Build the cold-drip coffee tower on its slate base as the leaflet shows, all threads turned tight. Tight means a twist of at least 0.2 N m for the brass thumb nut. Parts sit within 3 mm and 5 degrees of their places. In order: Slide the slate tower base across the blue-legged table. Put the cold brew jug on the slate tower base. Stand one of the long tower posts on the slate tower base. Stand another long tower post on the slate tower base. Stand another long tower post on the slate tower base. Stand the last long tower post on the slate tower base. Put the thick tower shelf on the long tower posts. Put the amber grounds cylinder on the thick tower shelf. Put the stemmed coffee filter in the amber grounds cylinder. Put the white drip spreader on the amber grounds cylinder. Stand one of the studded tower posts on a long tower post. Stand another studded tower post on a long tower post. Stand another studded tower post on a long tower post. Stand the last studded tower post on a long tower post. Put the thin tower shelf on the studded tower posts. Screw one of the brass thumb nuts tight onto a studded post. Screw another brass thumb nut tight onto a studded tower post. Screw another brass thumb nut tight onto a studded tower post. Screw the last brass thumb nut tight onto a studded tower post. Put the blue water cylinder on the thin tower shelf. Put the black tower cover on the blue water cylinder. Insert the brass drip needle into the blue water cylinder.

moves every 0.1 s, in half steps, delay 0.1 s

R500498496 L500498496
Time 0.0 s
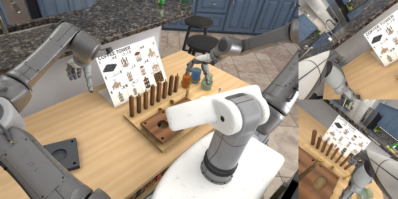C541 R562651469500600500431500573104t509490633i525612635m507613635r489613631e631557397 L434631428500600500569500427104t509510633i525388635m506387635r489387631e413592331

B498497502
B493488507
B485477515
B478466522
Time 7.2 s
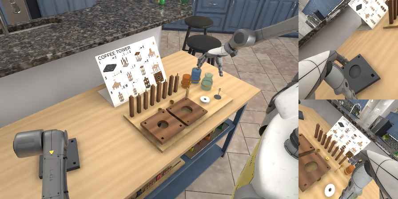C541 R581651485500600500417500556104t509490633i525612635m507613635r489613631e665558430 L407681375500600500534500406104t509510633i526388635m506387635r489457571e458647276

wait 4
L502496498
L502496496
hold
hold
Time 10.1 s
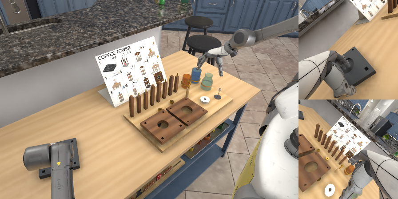C541 R581651485500600500417500556104t509490633i525612635m507613635r489613631e665558430 L408701375500600500534500406056t513485634i526413635m506413635r489456571e461657276

Lt501496500i500505500m500505500
Li500505500m500505500
Lt501497500i500505500m500505500
Lt501496500i500505500m501505500
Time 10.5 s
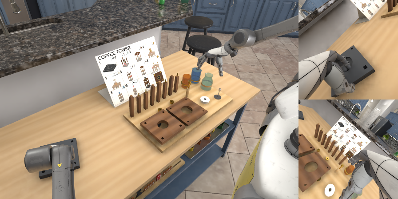C541 R581651485500600500417500556104t509490633i525612635m507613635r489613631e665558430 L408702375500600500534500406045t513481634i526419636m506419635r489456571e461657276

Lt500501500i500501500m501505500
Lt500495499i500503499m500502499
Lt501482496i499509498m499507497r500500498
Lt503469492i498515497m499513495r500500497
L500498498t503466490i498517496m499515495r500500497
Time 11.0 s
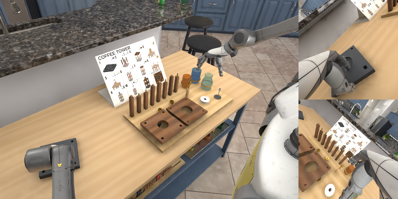C541 R581651485500600500417500556104t509490633i525612635m507613635r489613631e665558430 L408702375500600500534500406041t514478634i525421635m507422635r489456569e461657276

L504498500t503466490i498518496m499516495r500500497
L524498505500494500500t503467490r500500497
L546498509502488500500t503467490r500500497
L572498514502484500500t503467490r500499497
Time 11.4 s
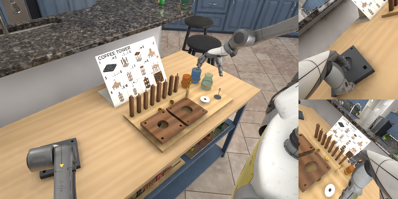C541 R580651485500600500417500556104t509490633i525612635m507613635r489613631e665558430 L411702376500600500538500408040t514478634i524421635m506422635r489456566e462659275

L584498517500484500500t503467490r500499497
L589498519500482500500t502468490r500499497
L587500519502482498500t502468490r500499497e512526500
L587500521502484498500t502468490
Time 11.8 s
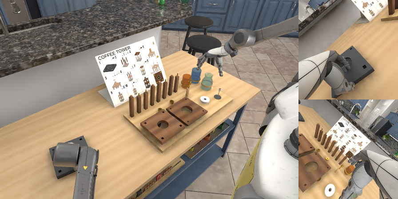C541 R581651485500600500417500556104t509490633i525612635m507613635r489613631e665558430 L430702380500600500552500415040t514477634i524420635m506422635r489454561e464664273

L587498519500484500500t502468490r500499498
L587498519500482500500t502468490
L587498519502482498500t501468490i500519495m500516494
L587498519500484498500t501468490
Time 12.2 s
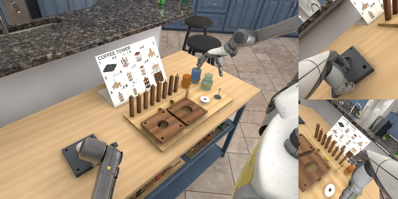C541 R581651485500600500417500556104t509490633i525612635m507613635r489613631e665558430 L444702383500600500562500422040t514477633i524420635m506422635r489454560e467671276

L587498519500484500500t501468490
L585498519500484500500t501468490
L580498517500484500500t501468490
L564498512500488500500t501468490
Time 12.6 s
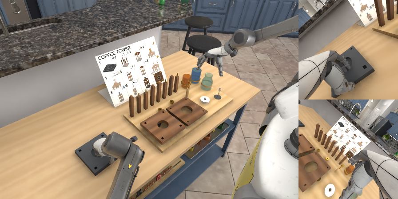C541 R581651485500600500417500556104t509490633i525612635m507613635r489613631e665557430 L461702387500600500572500431040t514477634i525420635m506422635r489454560e471677284

L548498508500492498500t501468490
L528498503t501468490
Lt500468490
L506498500502502500500t500468490
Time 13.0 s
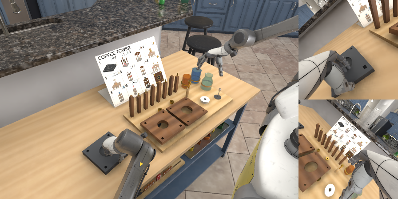C541 R581651485500600500417500556104t509490633i525612635m507613635r489613631e665557430 L466702388500600499575499434040t514477633i525420635m506422635r489454560e473680287

Lt500468490
Lt500468490
Lt500476494i500514497m500513496
Lt500492499i500505499m500504499
L506496498t500501500i500499500m500499500
hold
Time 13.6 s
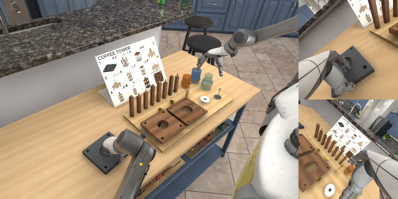C541 R581651485500600500417500556104t509490633i525612635m507613635r489613631e665558430 L467702388500600500575500434043t514478634i524419635m507421635r489454560e473680287

L504496500
Lt500501500i500501500m500500499
L502498498t500503500i500499500m500497500
Lt499507500i501494500m500494500r500501503
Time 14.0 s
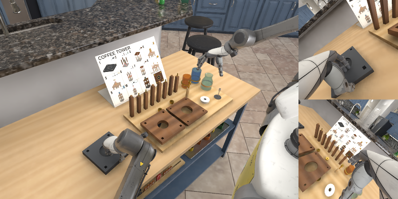C541 R581651485500600500417500556104t509490633i525612635m507613635r489613631e665558430 L467702388500600500575500433046t514480634i524417636m507419635r489454560e473680287

Lt499508500i501491499m500492500r500501506
Li501492499m500494500r500501506
Lt500502500i501498500r500501506
Li500502500r500501505
